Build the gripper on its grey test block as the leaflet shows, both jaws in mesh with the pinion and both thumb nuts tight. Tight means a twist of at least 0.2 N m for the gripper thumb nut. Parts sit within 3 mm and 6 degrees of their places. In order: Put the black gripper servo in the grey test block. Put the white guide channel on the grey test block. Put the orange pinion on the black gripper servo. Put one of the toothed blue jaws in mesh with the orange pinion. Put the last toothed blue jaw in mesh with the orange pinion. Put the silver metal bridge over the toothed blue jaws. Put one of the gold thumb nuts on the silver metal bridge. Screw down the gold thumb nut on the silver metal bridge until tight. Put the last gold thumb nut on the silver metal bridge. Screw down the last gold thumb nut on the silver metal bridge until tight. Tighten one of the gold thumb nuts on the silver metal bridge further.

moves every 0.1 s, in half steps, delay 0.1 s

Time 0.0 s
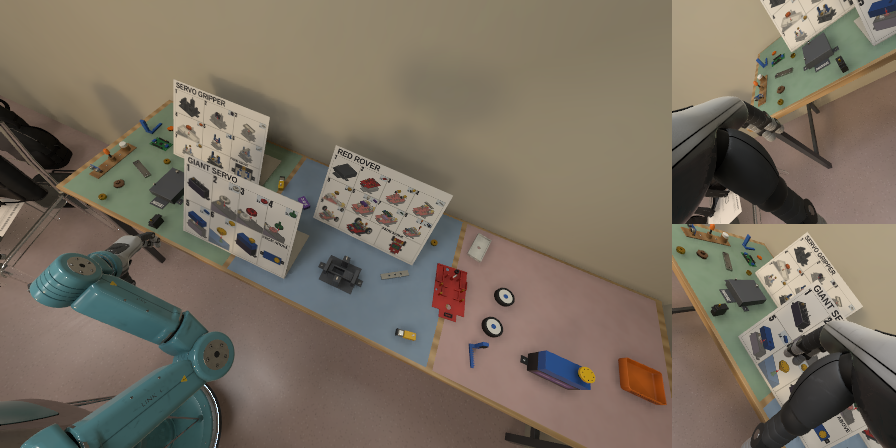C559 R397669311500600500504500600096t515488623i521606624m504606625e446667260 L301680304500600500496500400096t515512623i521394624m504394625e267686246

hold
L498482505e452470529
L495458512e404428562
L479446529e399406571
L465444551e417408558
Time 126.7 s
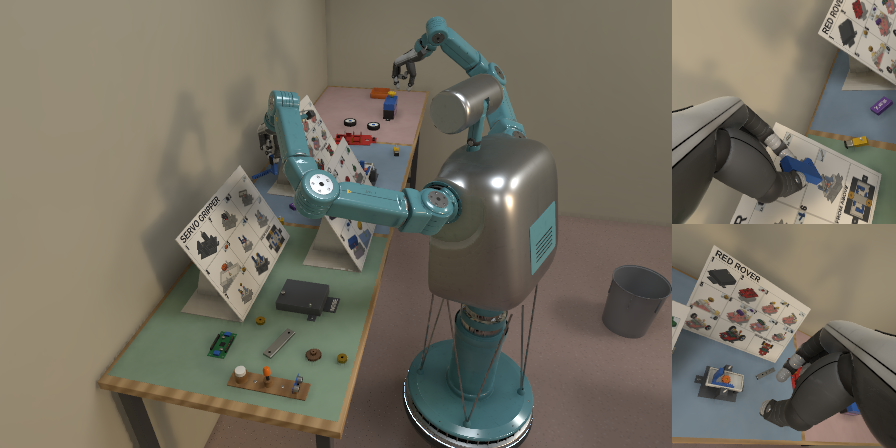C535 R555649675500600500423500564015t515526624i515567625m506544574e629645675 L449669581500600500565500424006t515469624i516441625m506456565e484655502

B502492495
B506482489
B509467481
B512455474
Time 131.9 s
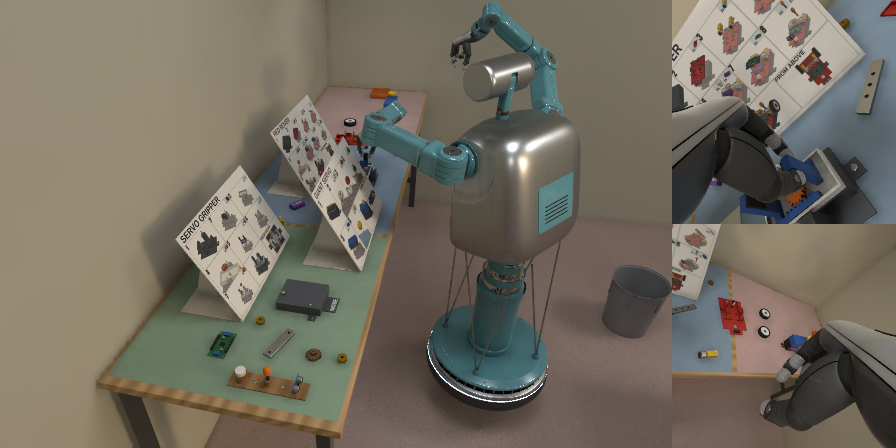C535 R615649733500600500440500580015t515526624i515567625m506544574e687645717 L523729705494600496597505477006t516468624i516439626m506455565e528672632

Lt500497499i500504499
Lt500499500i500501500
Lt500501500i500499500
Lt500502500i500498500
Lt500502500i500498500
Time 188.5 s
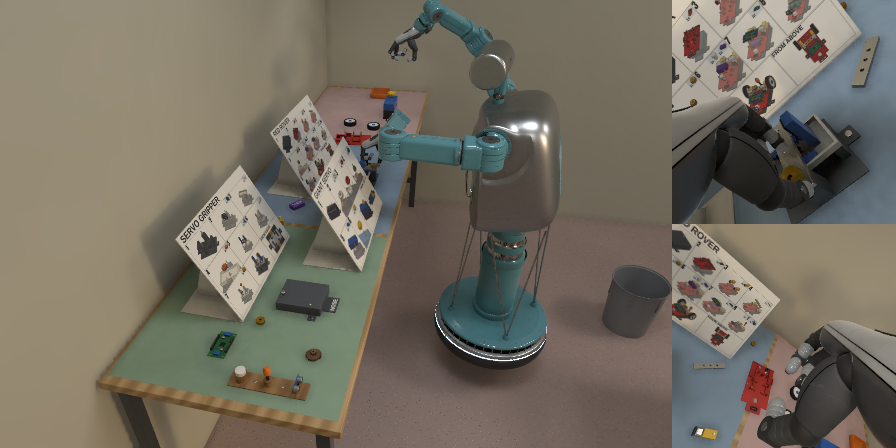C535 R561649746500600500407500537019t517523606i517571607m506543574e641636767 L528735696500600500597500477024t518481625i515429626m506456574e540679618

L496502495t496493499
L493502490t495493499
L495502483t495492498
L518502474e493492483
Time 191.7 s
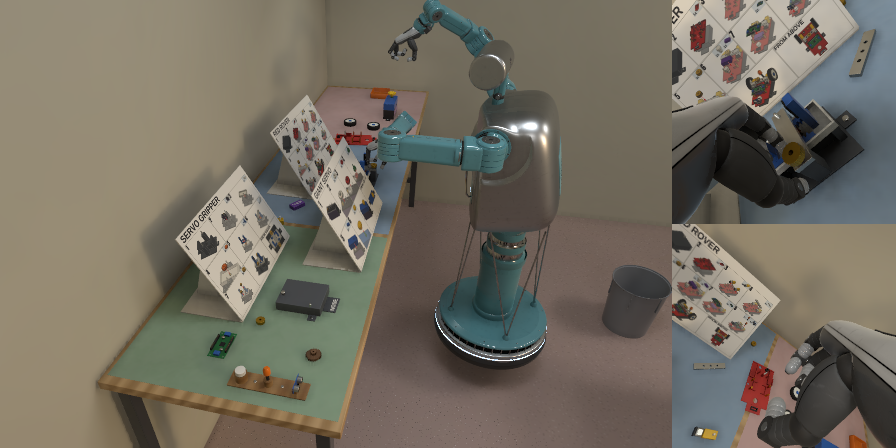C535 R561649746500600500407500537019t517523606i517571607m506543574e640636767 L534735692500600500597501477020t515476625i515425626m506456574e539678615

L505500524i500505499
L482500524i500507499
L460500521
L464500504i500502500
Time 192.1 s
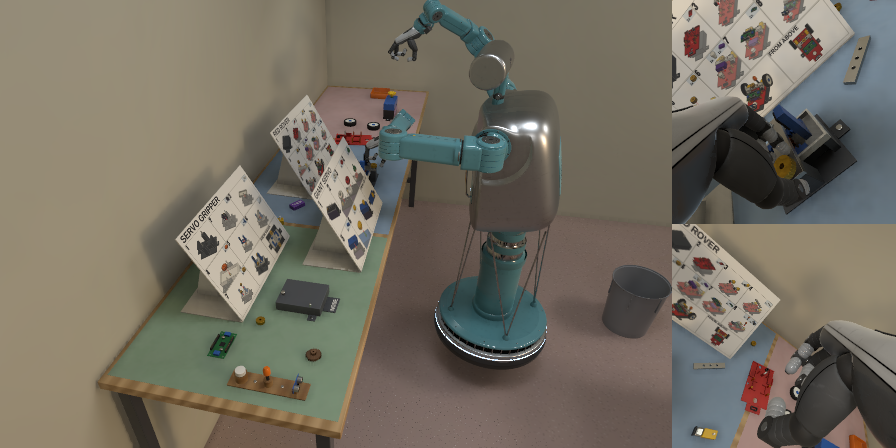C535 R561649746500600500407500537019t517523606i517571607m506543574e640636767 L531735696500600500597500477020t515478625i515429625m506457574e541678619

L483500490
L491500482i500499500
L496502478t497496499
L518502474t496495499e495492481
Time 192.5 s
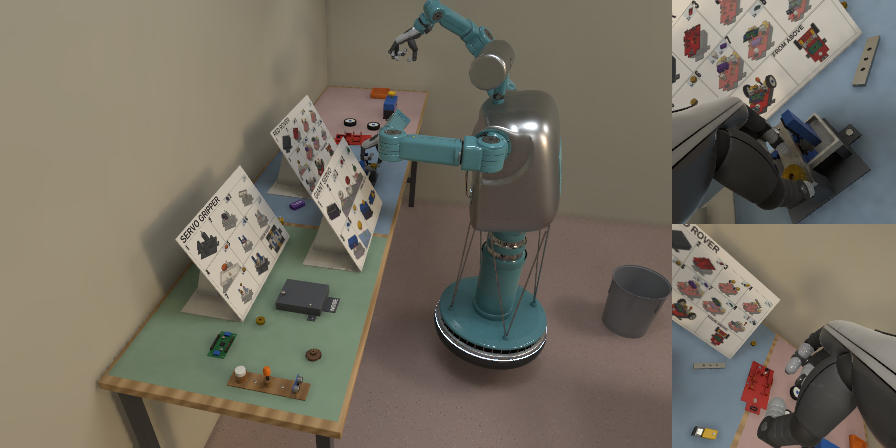C535 R561649746500600500407500537019t517523606i517571607m506543574e641636767 L528735695500600500597500477024t518482625i515429625m506457574e540679617

L539500475t496494499
L537498492
L520500511t501500500
L510502520t501501500
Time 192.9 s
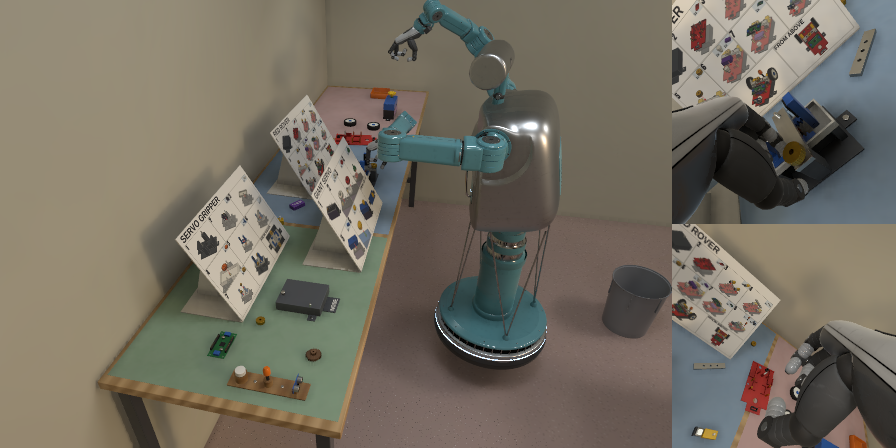C535 R561649746500600500407500537019t517523606i517571607m506543574e640636767 L534735692500600500597501478020t514476624i514425625m506457574e539678615

L505502524i501505500
L482500526i501507500
L461500523
L464500506
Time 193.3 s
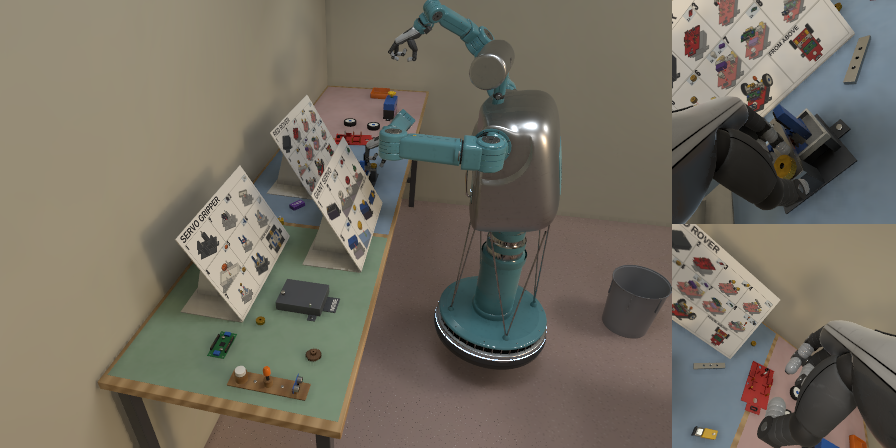C535 R561649746500600500407500537019t517523606i517571607m506543574e641636767 L532735696500600500597500477020t515477624i515429626m506457574e541678619

L483500490i500499500
L492500488
Lt498497500
Lt497495500
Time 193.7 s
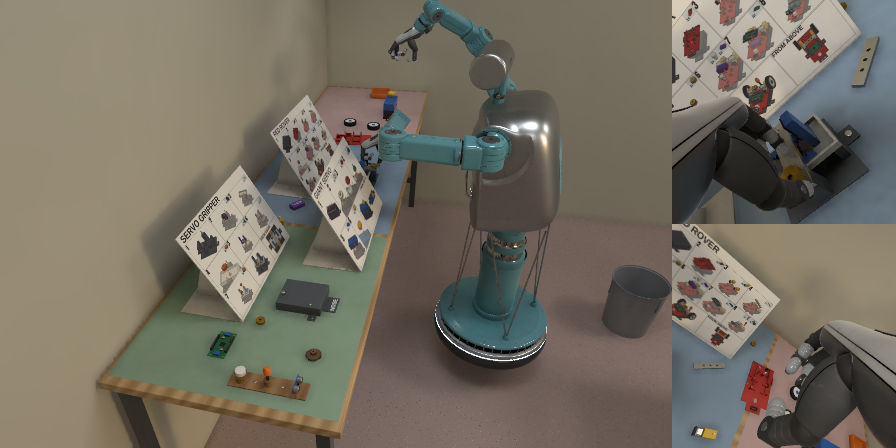C535 R561649746500600500407500537019t517523606i517571607m506543574e641636767 L528735696500600500597500477024t518481625i515429626m506456574e540679617

Lt496494500
Lt496493499
L493502490t495493499
L497502482t495492499
L518502474t494492498e493492483
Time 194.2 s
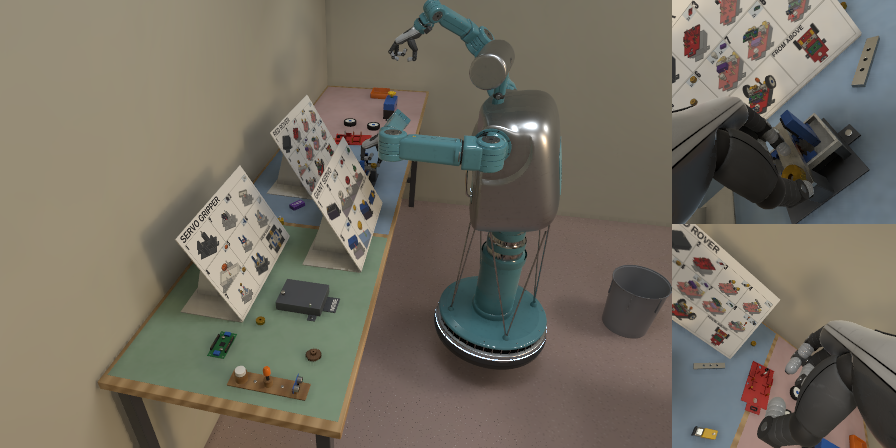C535 R561649746500600500407500537019t517523606i517571607m506543574e641636767 L528735695500600500597500477023t518481625i515429626m506456574e540679617

L537502475t495491498
L535500492t499497499
L518498512t502503501
L510500520t503504501
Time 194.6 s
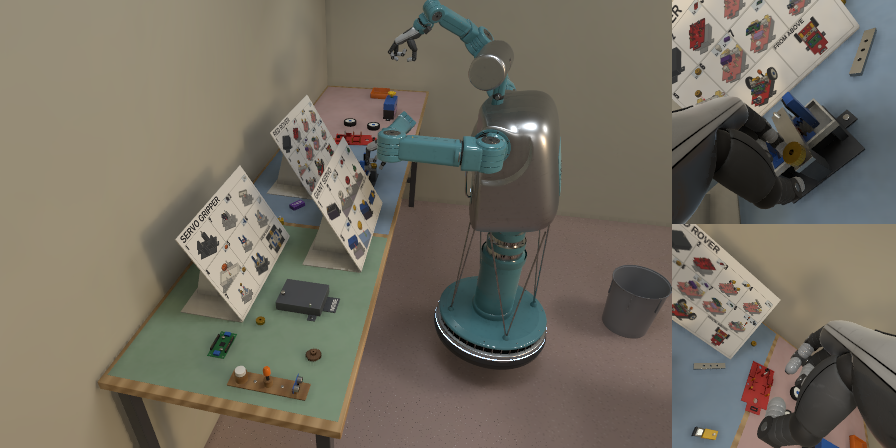C535 R561649746500600500407500537019t517523606i517571607m506543574e640636767 L533735691500600500597500477016t512473623i515426626m506456574e539678615

L505500524t503504501i501505499
L482500524
L460500521i501507499
L464500506i500503500
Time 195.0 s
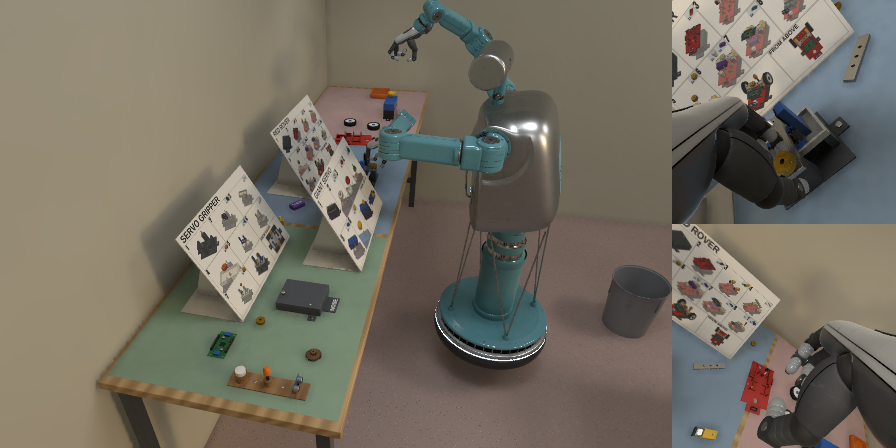C535 R561649746500600500407500537019t517523606i517571607m506543574e640636767 L533735696500600500597500477020t515477625i515428625m506457574e540678619

L483500490i500500501
L491500482i500499500
L496500478t497497499
L518502474t496495499e495494483
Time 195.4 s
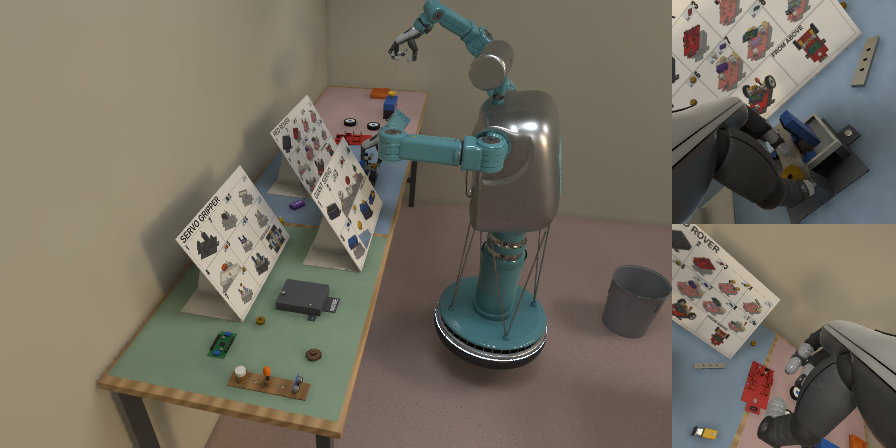C535 R561649746500600500407500537019t517523606i517571607m506543574e640636767 L528735695500600500597500477024t518482625i515429626m506457574e540679616

L539500475t495494499e497494488
L535500492t498497499e501496502
L518500512t500499500
L510500520t501501500i500503500
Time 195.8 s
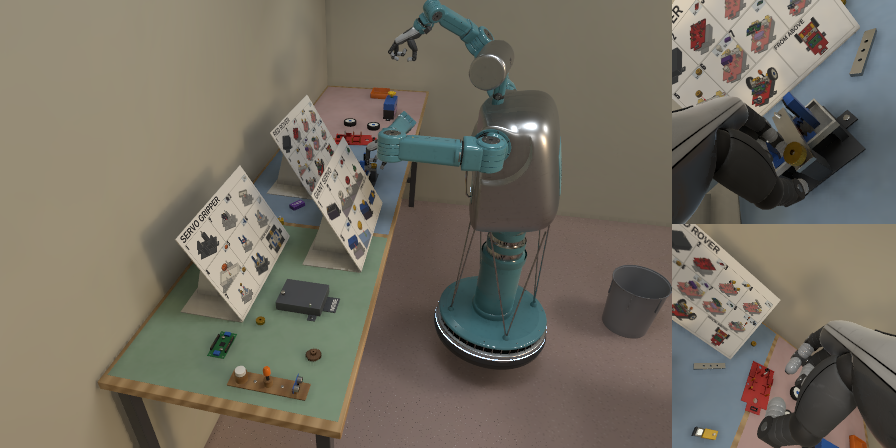C535 R561649746500600500407500537019t517523606i517571607m506543574e640636767 L534735692500600500597501478020t514476624i515425625m506456574e540678616

L506500523i500505500
L482500524
L460500521i501507499
L462500506i500503499
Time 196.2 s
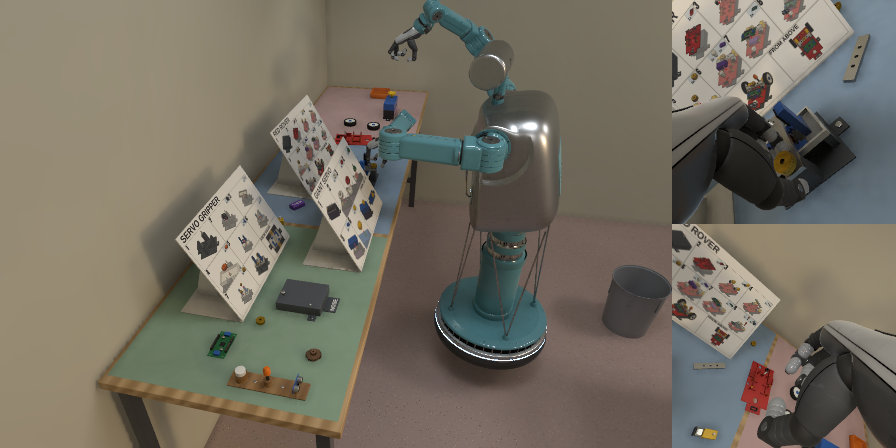C535 R561649746500600500407500537019t517523606i517571607m506543574e640636767 L533735696500600500597500477020t515477624i515427626m506457574e541678619

L483500490i501500500
L491500482i500499500
L496502478t498496500
L518502474t497495499
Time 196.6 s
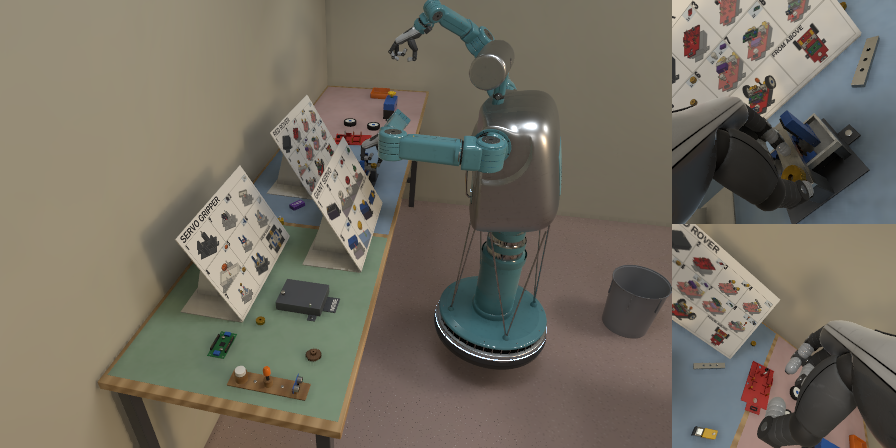C535 R561649746500600500407500537019t517523606i517571607m506543574e640636767 L528735695500600500597500477024t518482625i516429625m506457574e540679616

L539502475t496494499e497494488
L538500494t498497499
L518498512t500500501
L510500520t501501501i500503500
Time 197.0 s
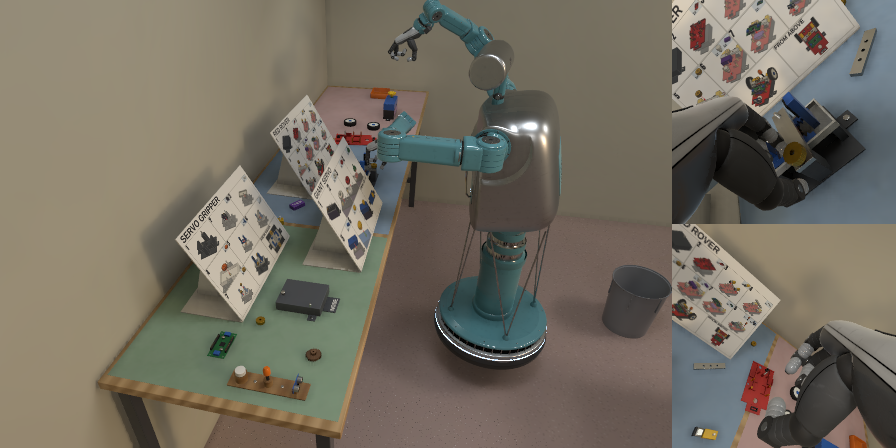C535 R561649746500600500407500537019t517523606i517571607m506543574e640636767 L533735691500600500597501477020t514477624i515426625m506457574e539678615

L505500524i501505500
L482500524i501506500
L460500521i501507500
L464500506i500503500
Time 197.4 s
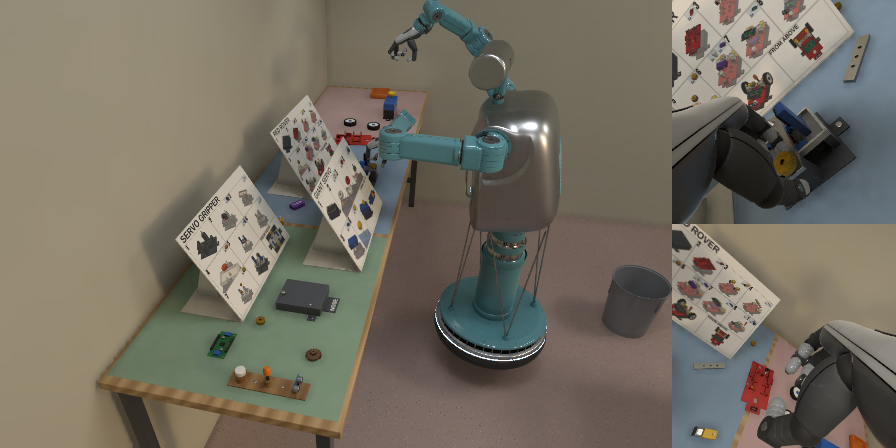C535 R561649746500600500407500537019t517523606i517571607m506543574e641636767 L531735696500600500597500477020t515478625i515428626m506457574e541678619

L483500490i500500499
L491500482
L496502478t498496499i500499500
L518502474t496495498
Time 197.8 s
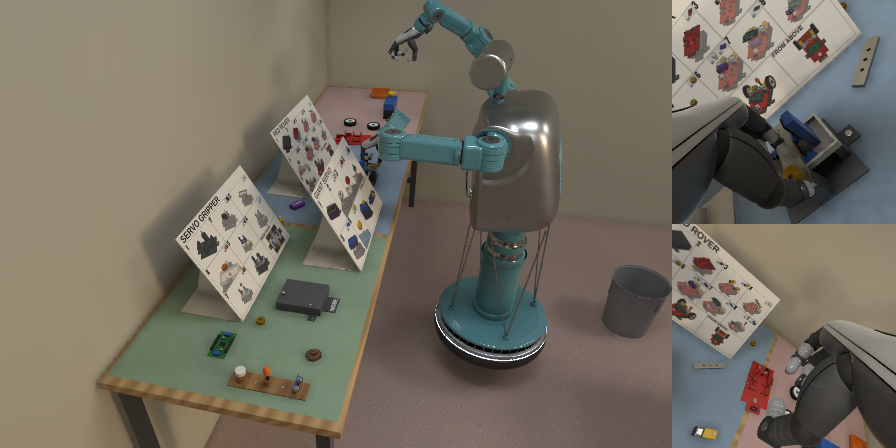C535 R561649746500600500407500537019t517523606i517571607m506543574e641636767 L528735695500600500597500477023t518482625i515430625m506456574e540679617

L539502475t496494498e497494488
L536500494t498497499
L518498512t500500501
L510500520t501501501
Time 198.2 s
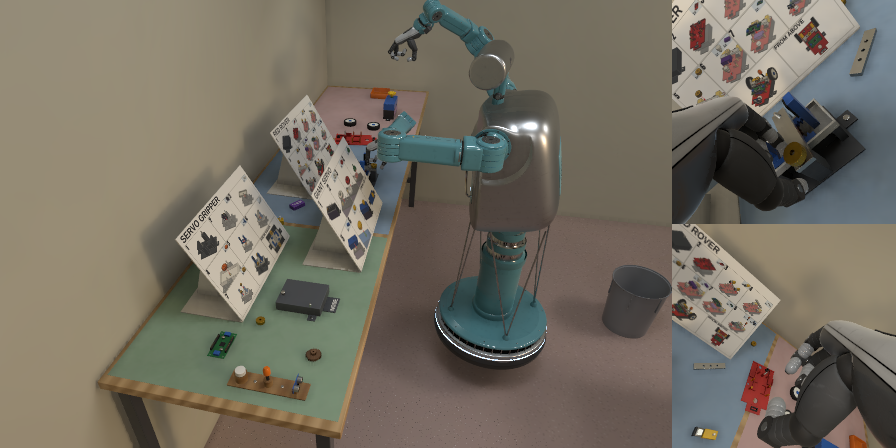C535 R561649746500600500407500537019t517523606i517571607m506543574e640636767 L533735691500600500597501477020t514476624i515426626m506456574e539678615

L506500523
L484500523i501506499
L460500521i500507499
L462500506i500503499
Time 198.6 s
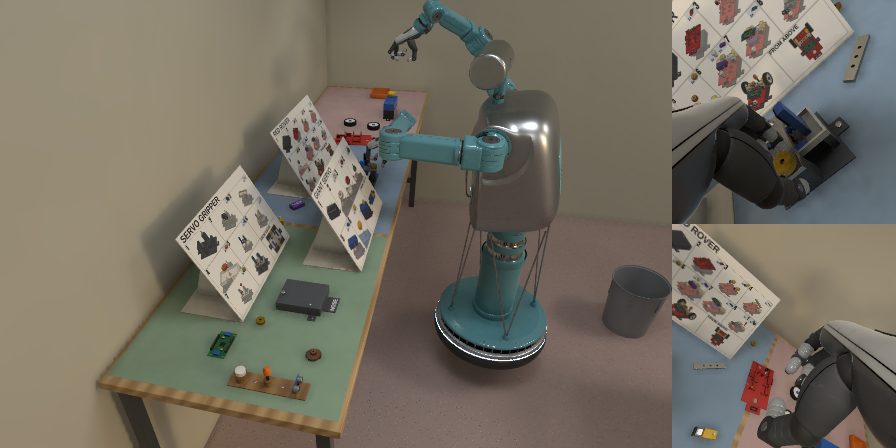C535 R561649746500600500407500537019t517523606i517571607m506543574e641636767 L533735696500600500597500477020t515477624i515427626m506456574e541678619

L483500490i499500500
Li500499500
hold
L495502497t496496499i500499500
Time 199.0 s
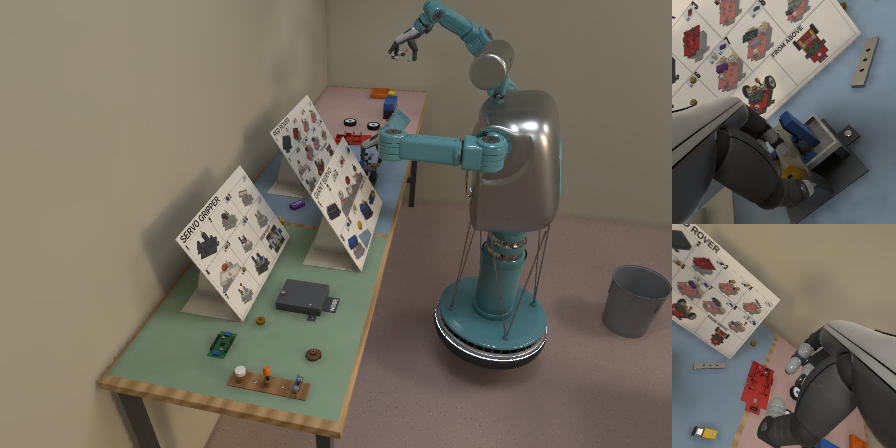C535 R561649746500600500407500537019t517523606i517571607m506543574e641636767 L529735696500600500597500477022t518481625i515430625m506457574e540679618

Lt496495499
L496502495t495494499
L495502489
L497500482t494493498
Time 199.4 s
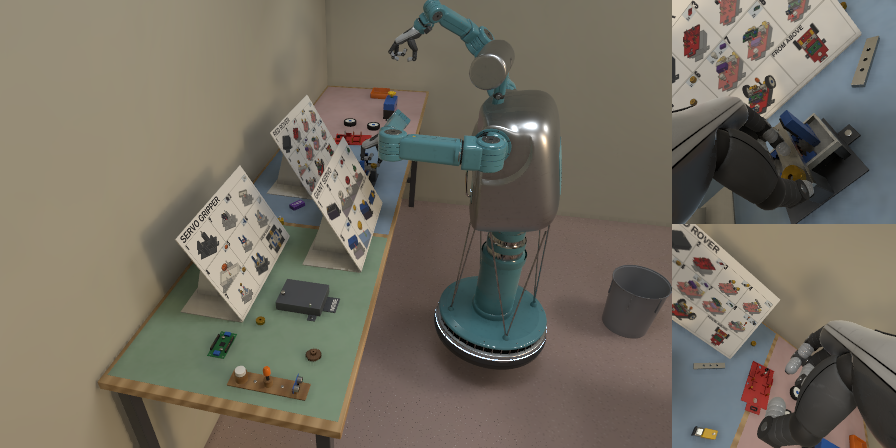C535 R561649746500600500407500537019t517523606i517571607m506543574e641636767 L528735696500600500597500477023t518481625i515429625m506456574e540679617

L516500475
L537500475t495492498e494494487
L535500492t499497500e501494502
L518500512t502502501e504498515
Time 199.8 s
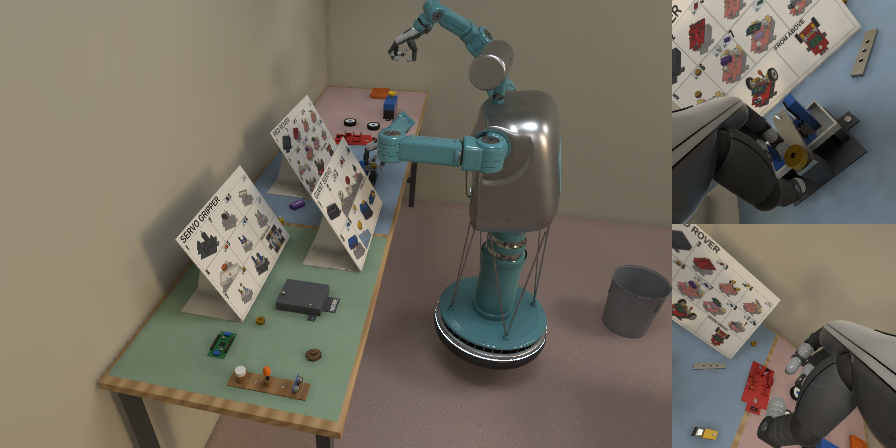C535 R561649746500600500407500537019t517523606i517571607m506543574e640636767 L533735691500600500597500477017t512474623i515426625m506456574e539678615

L510500520t503504501
L505500524i501505500
L482500524
L460500521i501507500
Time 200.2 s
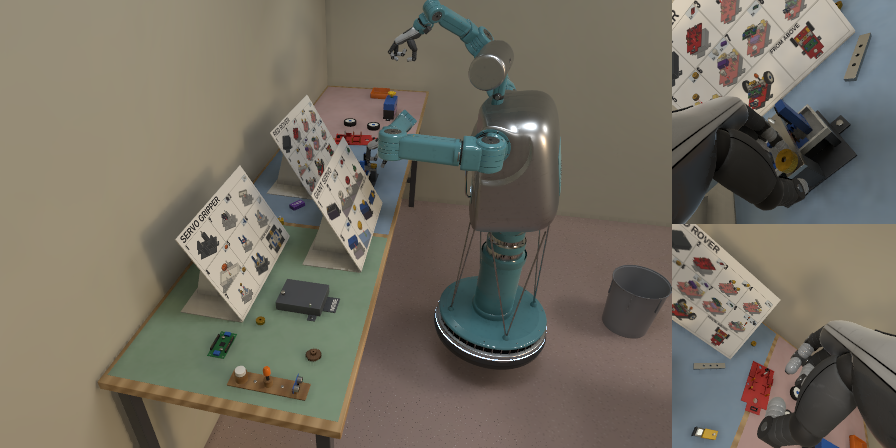C535 R561649746500600500407500537019t517523606i517571607m506543574e640636767 L533735696500600500597500477020t515477624i515428626m506457574e541678619

L464500506i500502500
L483500490
L491500482i500499500
L496502478t498496500
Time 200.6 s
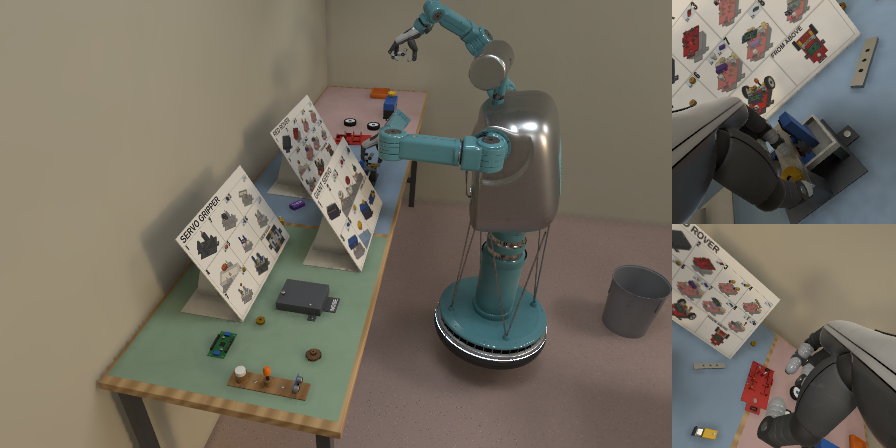C535 R561649746500600500407500537019t517523606i517571607m506543574e640636767 L528735696500600500597500477023t517481625i515430626m506457574e540679618

L518502474t497494500i500499500
L539502475t497494500e496494487
L535500492
L518498512t500501500
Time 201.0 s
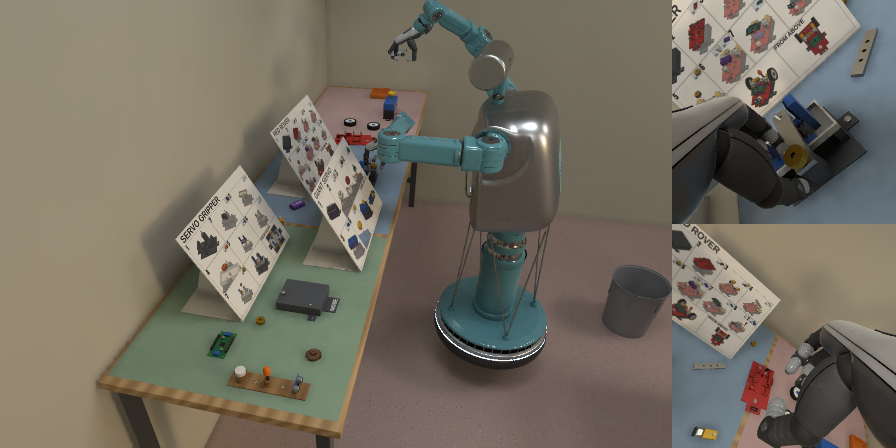C535 R561649746500600500407500537019t517523606i517571607m506543574e640636767 L533735691500600501597500477019t515476625i515427626m506456574e539678614

L510500520
L505500524i500505499
L482500524i500507499
L460500521
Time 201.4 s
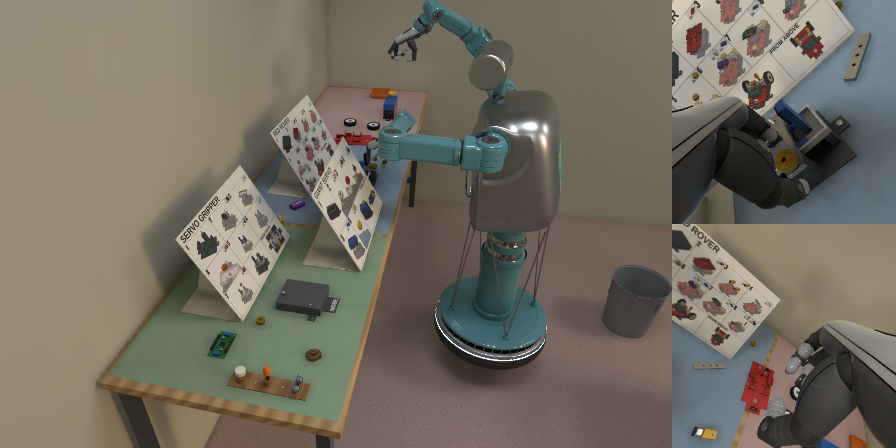C535 R561649746500600500407500537019t517523606i517571607m506543574e640636767 L533735696500600500597500477020t515478625i515428625m506457574e541678619

L464500504i500502500
L483500490
L491500482i500499500
L496502478t497496499
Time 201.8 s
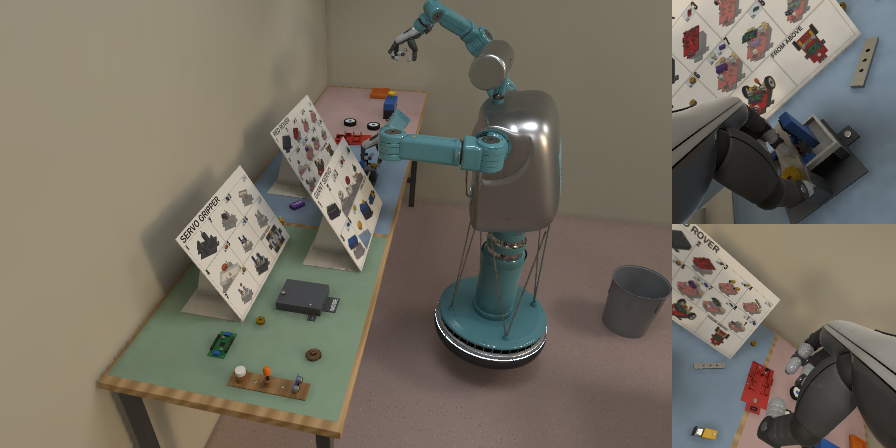C535 R561649746500600500407500537019t517523606i517571607m506543574e640636767 L528735696500600500597500477023t518481625i515429625m506457574e540679618

L518502474t496495499e495494483
L539502475t496494499e497492488
L537500492
L520500511t501500500
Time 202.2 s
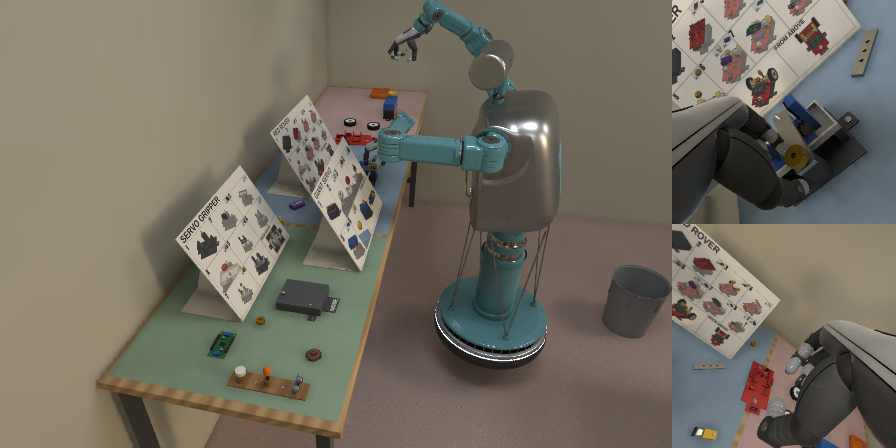C535 R561649746500600500407500537019t517523606i517571607m506543574e640636767 L533735691500600500597501477020t514477624i515426625m506457574e539678615

L510500520t501501500
L505500524i501505500
L482500526i501507499
L461500523i501507499
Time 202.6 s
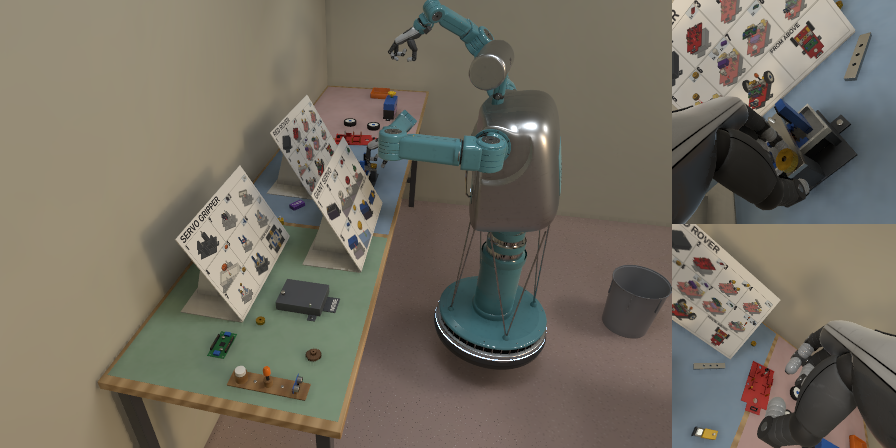C535 R561649746500600500407500537019t517523606i517571607m506543574e640636767 L533735696500600500597500477020t515478624i515428626m506457574e541678619

L462500506i501503500
L482500488i500499500
L492500479
L496500478t497496500
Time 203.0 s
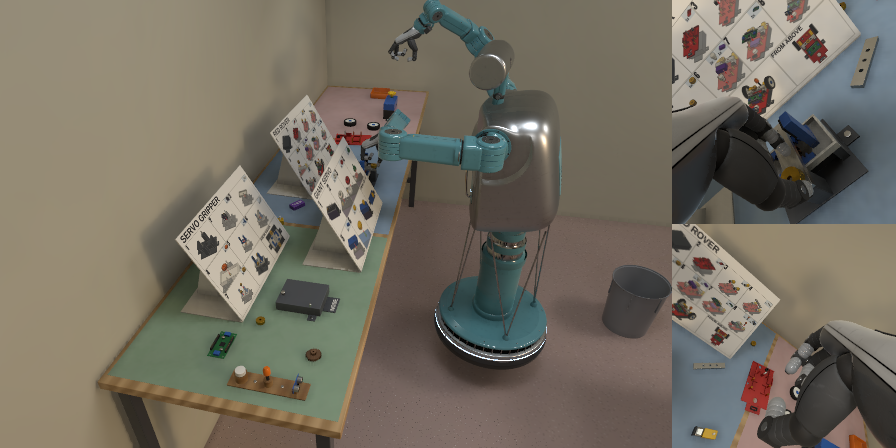C535 R561649746500600500407500537019t517523606i517571607m506543574e641636767 L528735696500600500597500477023t518481625i515429625m506457574e540679618

L518500476
L539500477t496494499e497494488
L535500492
L517500510t500499500
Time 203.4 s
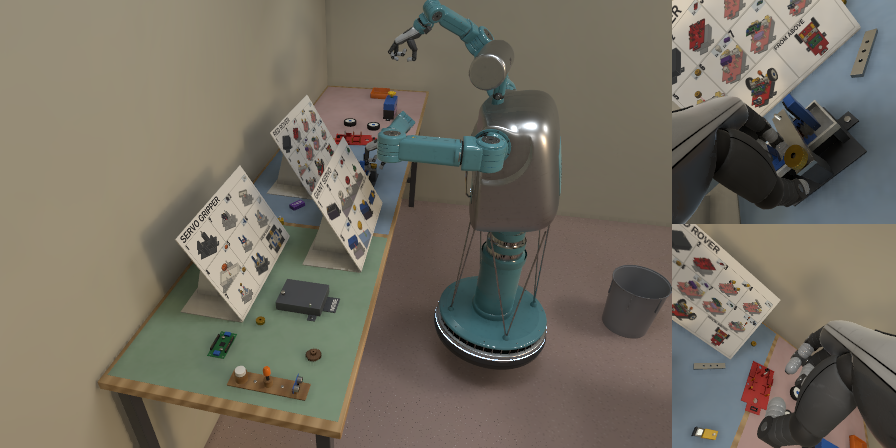C535 R561649746500600500407500537019t517523606i517571607m506543574e640636767 L533735691500600500597501477020t514476624i515426625m506456574e539678615

L510502520t501501500i500503500
L505500524i501505500
L482500524t501501500i501507500
L460500521
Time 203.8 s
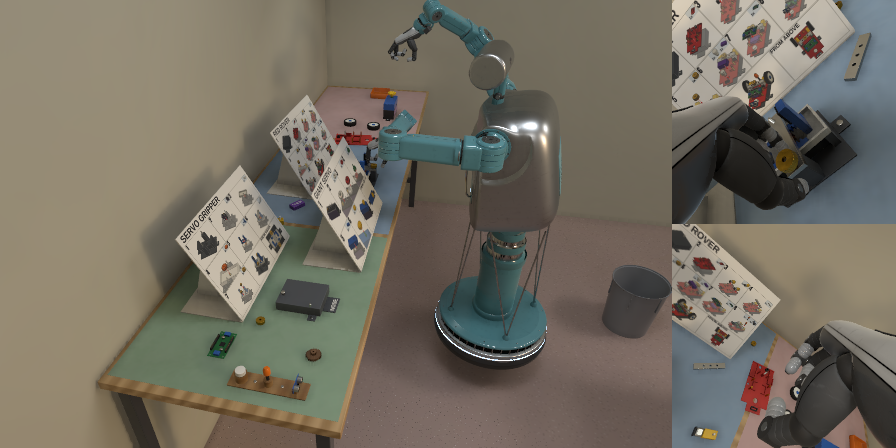C535 R561649746500600500407500537019t517523606i517571607m506543574e641636767 L533735696500600500597500477020t515477624i515428626m506457574e541678619

L464500506i500503500
L483500492i500499500
L493500490
hold
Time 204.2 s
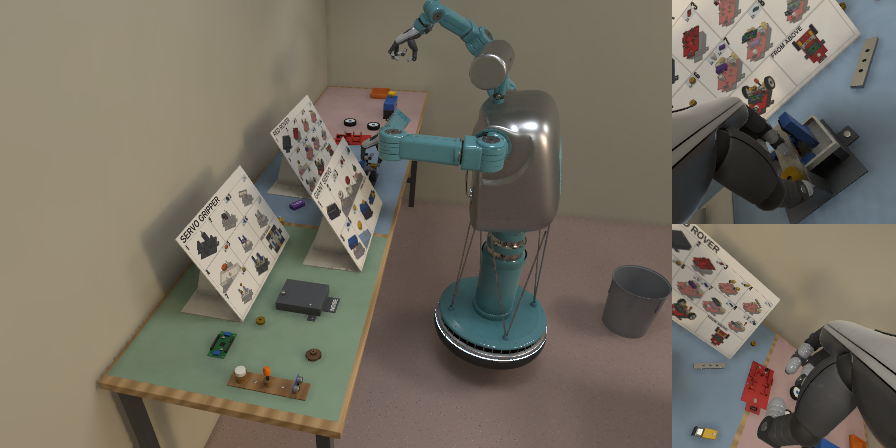C535 R561649746500600500407500537019t517523606i517571607m506543574e641636767 L529735696500600500597500477023t518481625i515430626m506457574e541679618

Lt496495500
hold
L496502495t495494499
L495502489t495493499
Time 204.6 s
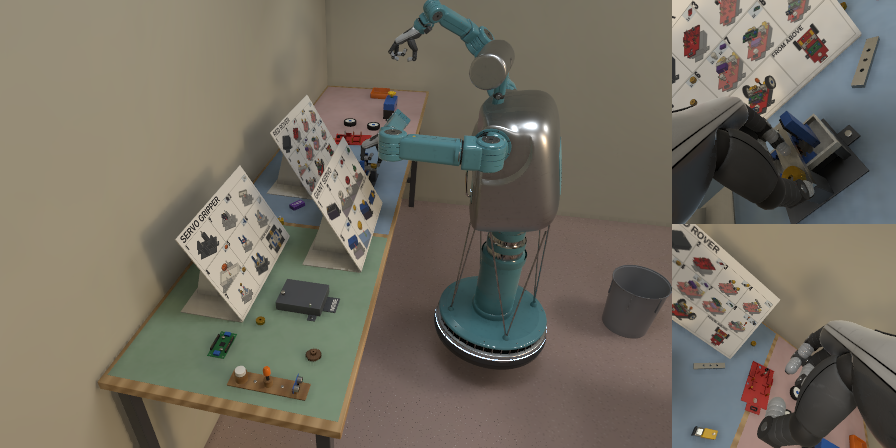C535 R561649746500600500407500537019t517523606i517571607m506543574e641636767 L528735696500600500597500477023t518481625i515429626m506456574e540679618

L497502480t495493499
L516502475t495492499
L537502475t495492498e495494489
L536500494t499497499
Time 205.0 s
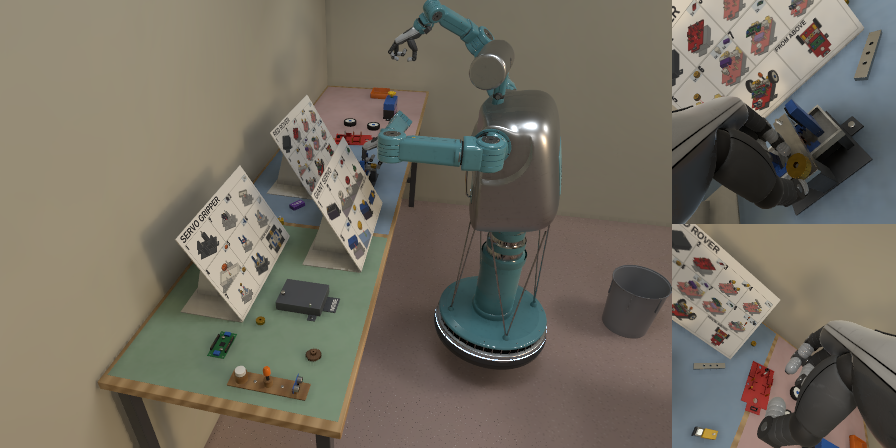C535 R561649746500600500407500537019t517523606i517571607m506543574e641636767 L531735692500600500597500477018t513475624i515429626m506456574e540679615

L518498512t502502500
L510498520t503504501
L506500523i501505500
L482500524i501506499
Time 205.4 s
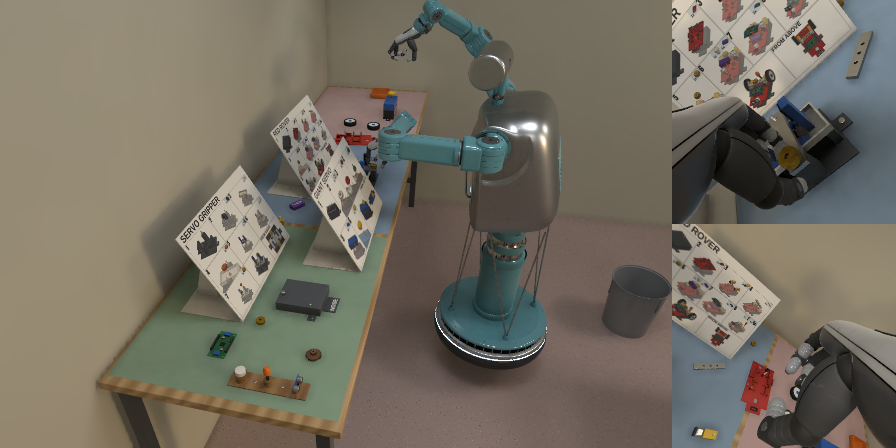C535 R561649746500600500407500537019t517523606i517571607m506543574e640636767 L534735694500600500597500478021t514476624i514424626m506456574e540678617

L458500522i501507499
L462500506i500503499
L483500490t500501500i499500500
L492500479
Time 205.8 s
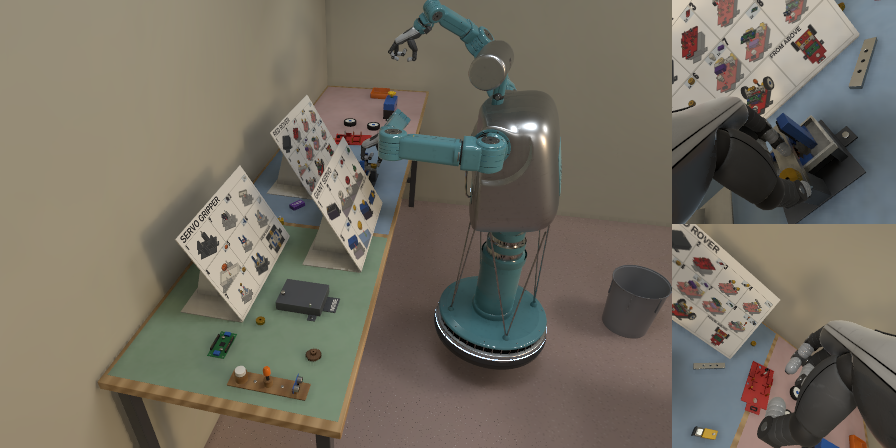C535 R561649746500600500407500537019t517523606i517571607m506543574e640636767 L528735696500600500597500477022t517481625i515430625m506456574e540679618

L496502478t498496499i500499500
L518502474t497495499i500499500e495494483
L539500477t496494499e497492488
L537498492
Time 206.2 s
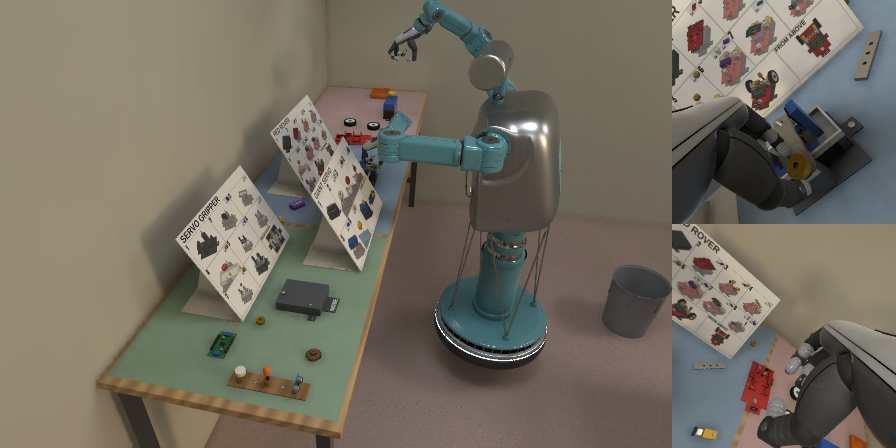C535 R561649746500600500407500537019t517523606i517571607m506543574e640636767 L532735692500600500597500477020t515478624i515429625m506456574e539678615

L517500510t500499500
L510502520t501501500
L505502524i501505500
L482500524i501507499
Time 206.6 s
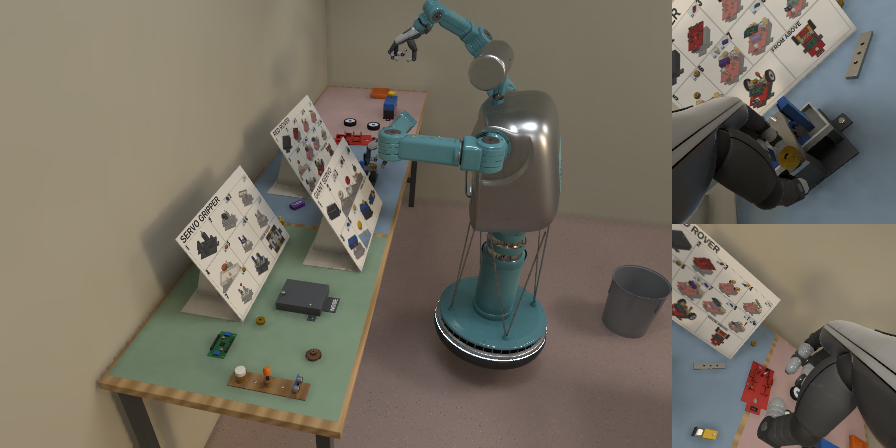C535 R561649746500600500407500537019t517523606i517571607m506543574e640636767 L534735694500600500597500478021t515477624i514424626m506456574e540678617

L460500521
L464500506i500503500
L483500490i500499500
L491500482
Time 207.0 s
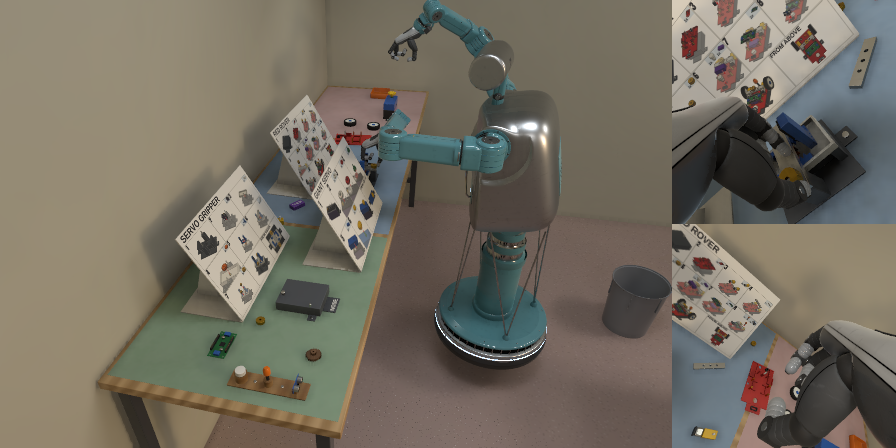C535 R561649746500600500407500537019t517523606i517571607m506543574e640636767 L529735696500600500597500477022t517481624i515430625m506457574e540679618

L496500478t498496500i500499500
L518500474t497495500
L539500475t496494500e497494488
L536500494
